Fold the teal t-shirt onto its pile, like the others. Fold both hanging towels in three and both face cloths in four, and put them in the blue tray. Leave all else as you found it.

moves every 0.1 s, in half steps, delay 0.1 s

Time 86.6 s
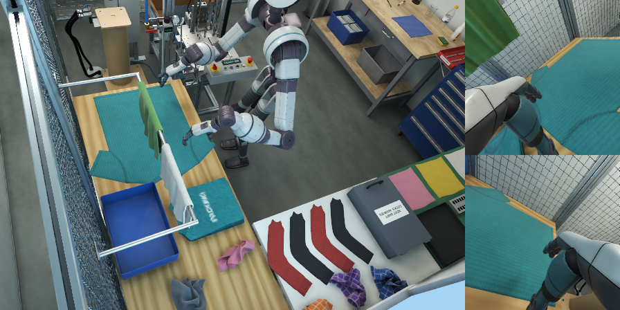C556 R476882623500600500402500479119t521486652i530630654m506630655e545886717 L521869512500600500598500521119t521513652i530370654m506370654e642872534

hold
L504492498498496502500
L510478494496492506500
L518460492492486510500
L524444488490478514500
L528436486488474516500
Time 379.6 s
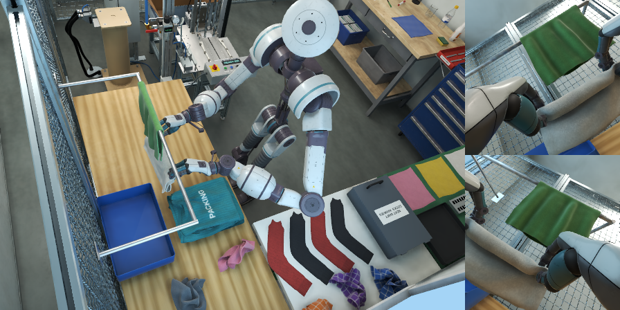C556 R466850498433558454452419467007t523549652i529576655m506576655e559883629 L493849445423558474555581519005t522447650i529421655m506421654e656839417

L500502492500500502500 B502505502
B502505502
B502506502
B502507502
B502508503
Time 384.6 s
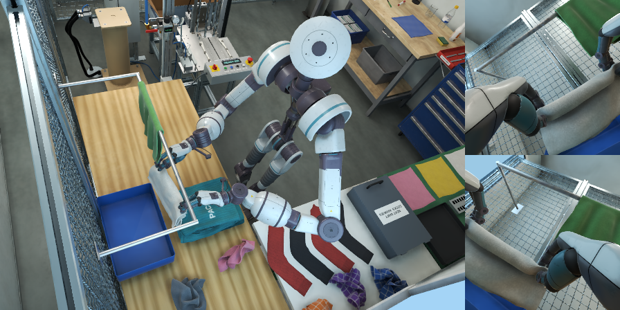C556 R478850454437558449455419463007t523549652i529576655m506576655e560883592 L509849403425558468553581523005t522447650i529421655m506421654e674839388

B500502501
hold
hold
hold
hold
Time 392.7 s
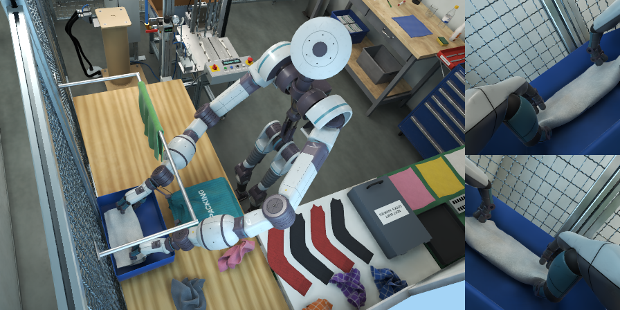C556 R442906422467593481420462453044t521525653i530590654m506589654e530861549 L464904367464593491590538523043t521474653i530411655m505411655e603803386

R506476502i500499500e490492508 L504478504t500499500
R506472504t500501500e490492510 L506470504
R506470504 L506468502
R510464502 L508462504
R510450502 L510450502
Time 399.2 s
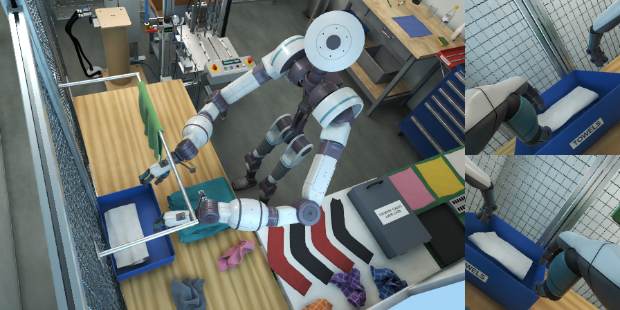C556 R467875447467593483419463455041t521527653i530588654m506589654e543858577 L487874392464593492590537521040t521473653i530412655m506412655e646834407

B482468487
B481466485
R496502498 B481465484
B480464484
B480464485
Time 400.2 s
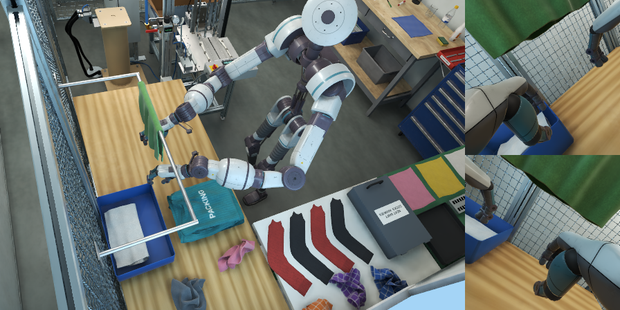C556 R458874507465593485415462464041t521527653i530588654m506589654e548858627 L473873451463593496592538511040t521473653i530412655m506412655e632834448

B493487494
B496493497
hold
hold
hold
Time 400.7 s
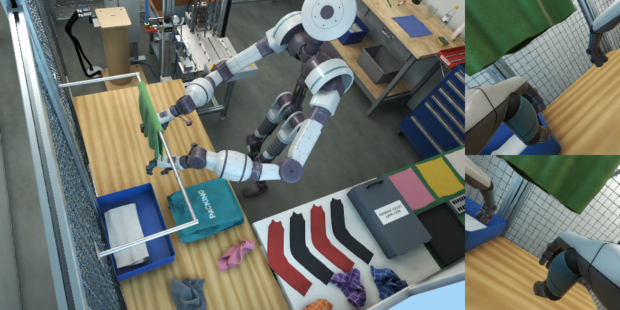C556 R457874518465593486414462465041t521527653i530588654m506589654e549858636 L472872461463593496592538509040t521473653i530412655m506412655e630834455

hold
hold
R508494506494500502500 L514494506504496504500
R514490508488498502500 L528492506508492510500
R524484512480498504500 L546488509514490516500
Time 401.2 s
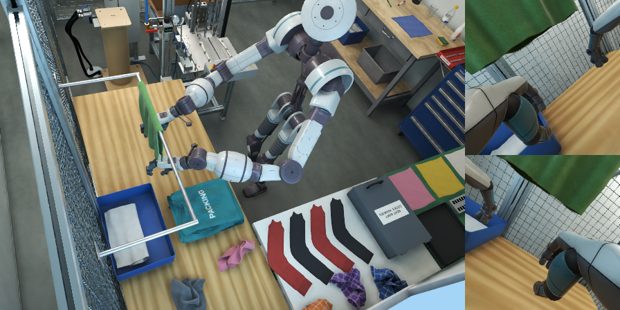C556 R458874518465592485414462466041t521527653i530588654m506589654e549858637 L472872461462592497592538511040t521473653i530412655m506412655e632835455

R530474518474498506500 L554478513518486520500
R530468522472498508500 L556474515518484520500
R526468520472498508500 L552472515518484522500
R522470520472498506500 L546472511518484522500
R520470518472498506500 L540472506520484522500
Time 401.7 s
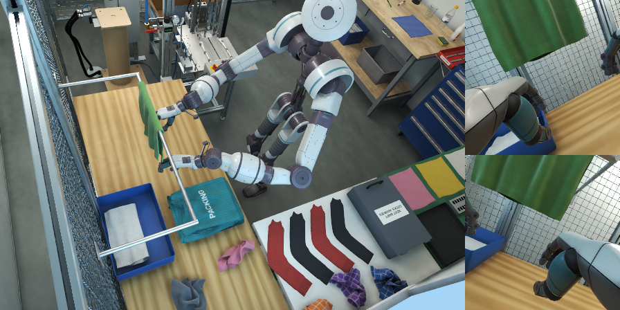C556 R464866521461585464417451474041t521527653i530588654m506589654e557865647 L485866464446584504582551528040t521473653i530412655m506412655e649847457

R516466516470500504500e532522530 L532470504522486520500
R514466514470500502500 L528470502522488518500
R510466516470502498500 L522468498524490516500
R508472516468502492500 L518470496528494516500e524520514
R506468514468502490500 L516468494530496516500e522512508
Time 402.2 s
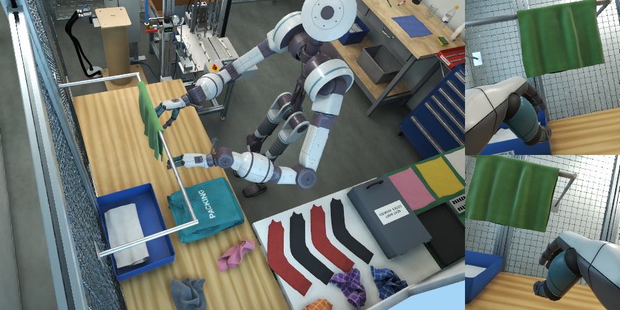C556 R469857525459572443418444488041t521527653i530588654m506589654e565871654 L493857465432572512568556548040t521473653i530412655m506412655e660859466

R506466514468504490500 L518468490530496514500e520512510
R506462514468504492500 L516462488530496514500e516514512
R506464514470504492500 L516464488530498514500e514514514
R506464512470504490500 L512462490528498514500e510514516
R504458510468504490500 L510458488528496514500e506514516
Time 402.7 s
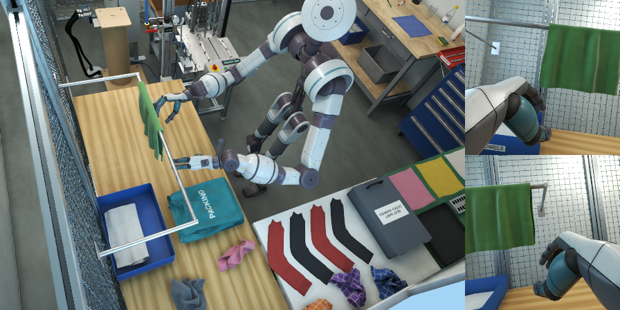C556 R470847528464556426413451505041t521527653i530588654m506589654e573877654 L497848463422556528559549565040t521473653i530412655m506412655e665862468

R502466508468504490500 L508466488530496514500
R500468508470504490500 L506466488530496514500
R498460504470502488500 L502460488530498512500
R496462504472498486500e504500484 L498462488532500508500
R492466502472496484500e488492500 L496466486532502506500
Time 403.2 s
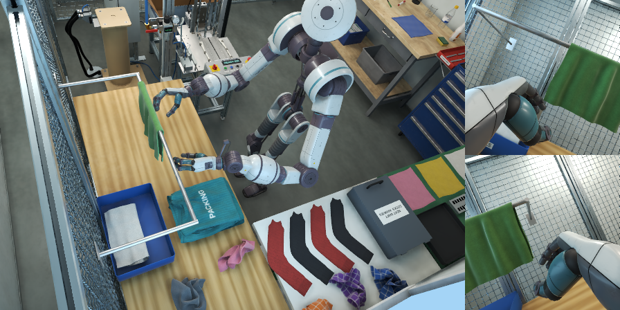C556 R471836530466537413409464520041t521527653i530588654m506589654e580881647 L499836461416537539551536578040t521473653i530412655m506412655e666866472

R488464502472498484500e476488508 L494466488532504506500
R486466502472498482500e480490500 L490466486532504506500
R484464500472496482500e488494488 L488464486532502506500
R482460500472496484500e482490490 L488460486530502508500
R480466500472498484500e476486498 L486464486530502506500
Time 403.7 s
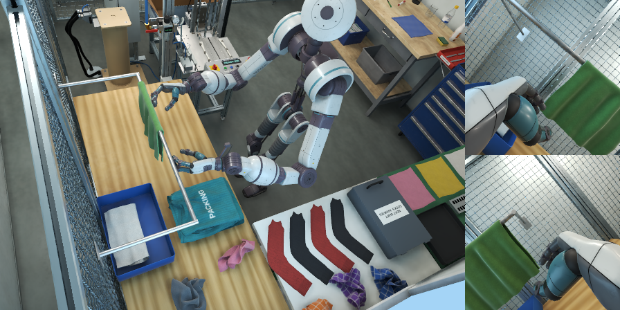C556 R468826530474518405404485524041t521527653i530588654m506589654e576878647 L497826458415519550552515584040t521473653i530412655m506412655e662864471

R478466498472498482500e478488492 L482466486532502506500
R476460498474498484500 L480462488532502506500
R480472498480498486500 L484472490526502506500
R486480498484498490500e488492494 L488480492518502504500
R494488498e490494502 L494488494
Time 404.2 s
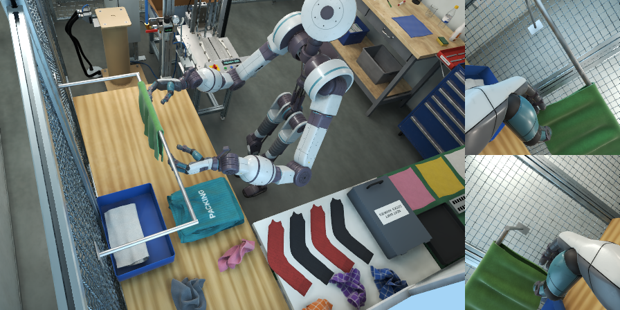C556 R463816529477499403403505523041t521527653i530588654m506589654e571876643 L493816455416499554554495584040t521473653i530412655m506412655e655864472

R498494500
R500502500500500500500
hold
hold
hold
hold
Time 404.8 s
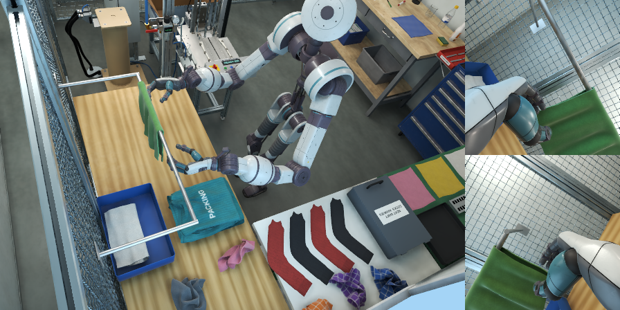C556 R462814529477496403403508522041t521527653i530588654m506589654e570875643 L492814454416497554555493583040t521473653i530412655m506412655e653863472

L500500502502500500500
hold
R498500500 L500500500
hold
hold
hold
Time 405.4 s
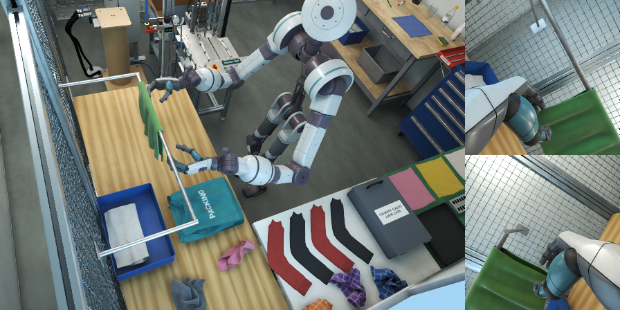C556 R461814529477496403403508522041t521527653i530588654m506589654e570875643 L492814454416496554555492583040t521473653i530412655m506412655e653864472

R496500496 L498500498
R492500494 L494498494
R484500488e484490498 L490496490
R480500486e476486502 L488496488
R478500486e474484502 L488496488
R480502486e478484500 L488496488
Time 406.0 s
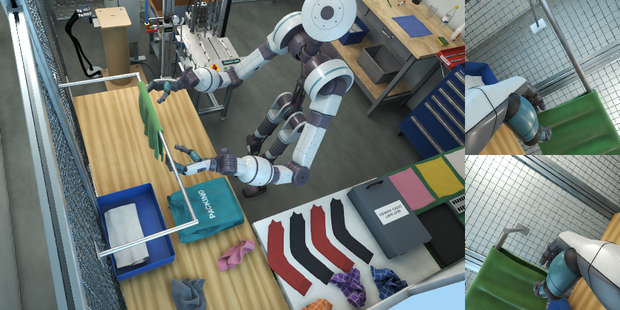C556 R459814526478496403403508522041t521527653i530588654m506589654e567873643 L490813452416496555555492583040t521473653i530412655m506412655e652862471

R482496484e480484494 L486494488498498500500
R484498482e486488486 L486494492
R486502478e492494480 L484498496
R488500476e494494476 L482494498
R494500474e496496476 L482494502
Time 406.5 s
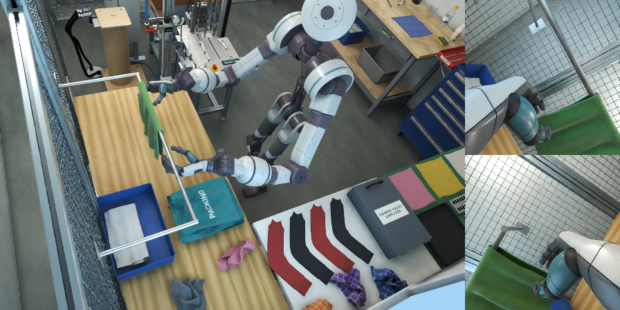C556 R454814522478496403403508522041t521527653i530588654m506589654e562870640 L487812450416497554554493584040t521473653i530412655m506412655e648860470

R498500476 L486496508
R504502476 L488500514
R508496476 L490496518
R512498478e504500484 L492498522
R512502480e500498492 L494502524
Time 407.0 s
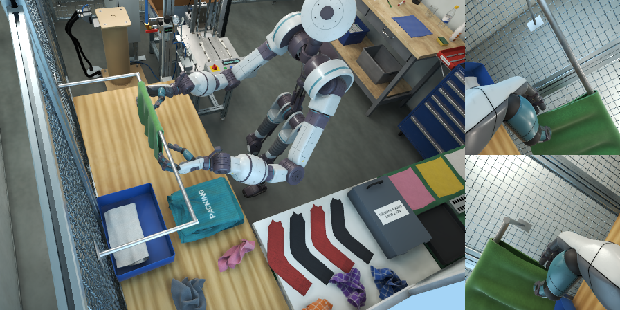C556 R454814515478496403403508522041t521527653i530588654m506589654e562869634 L483811452416496554554493584040t521473653i530412655m506412655e644861472

R514502480e498498496 L496502526
R514504482e500500496 L498506526
R512506486e504502496 L500508520
R510504490e504502496 L500506514
R506500494e504502496 L500502508
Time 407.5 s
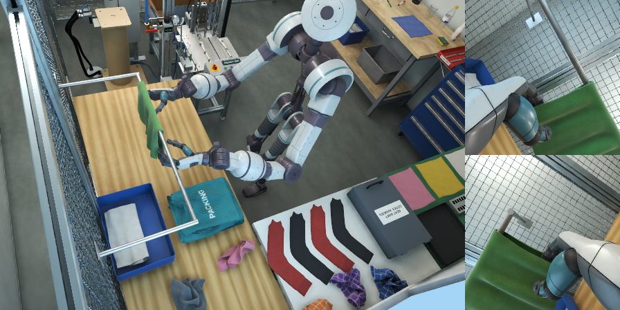C556 R457815510477496403403508522041t521527653i530588654m506589654e563869633 L482812458416497554554492584040t521473653i530412655m506412655e642864477

Re502502498
hold
hold
hold
hold
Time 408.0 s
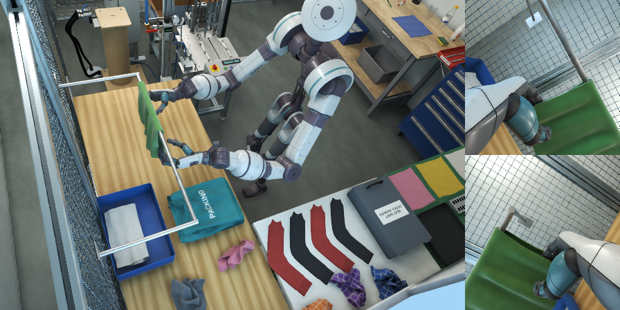C556 R458815510477496403403508522041t521527653i530588654m506589654e563869632 L482813459416497554554493584040t521473653i530412655m506412655e642864477

hold
hold
L500500498
hold
hold
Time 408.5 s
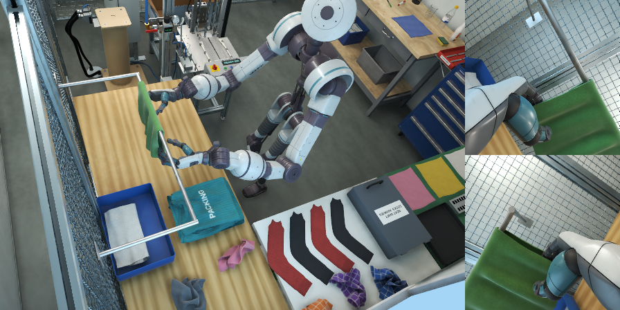C556 R458815510478496403403508522041t521527653i530588654m506589654e563869632 L482813459416497554554493584040t521473653i530412655m506412655e642864477

hold
hold
L498500500
hold
hold
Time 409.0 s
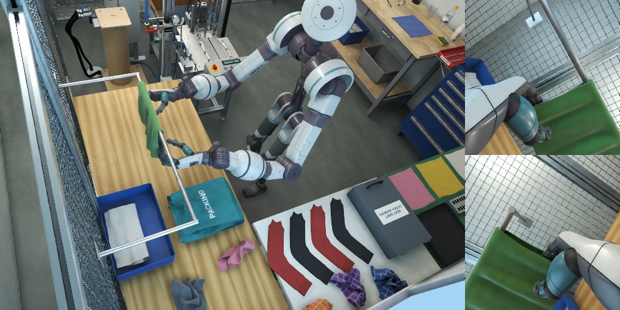C556 R458815510478496403403508522041t521527653i530588654m506589654e563869632 L482813459416497554554493584040t521473653i530412655m506412655e642864477

hold
hold
R502514500t500502500i500499500m500498500 L502518502t500499500i500502500m500502500
R504530500t500505500i500496500m500495500 L504536504t500495500i500506500m500506500
R506540500t500505500m500495500 L504546504
R504534502t500505500i500496500m500495500 L504538504t500496500i500506500m500506500
